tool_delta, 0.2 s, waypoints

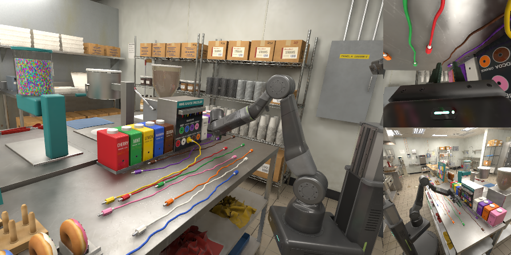R 185 389 1320, 15 71 69, -98 0 21, 27. Base. Camera 471, 2 25 97, 100 -7 0

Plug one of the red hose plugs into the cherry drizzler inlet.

R495476507518500518500 B500500500
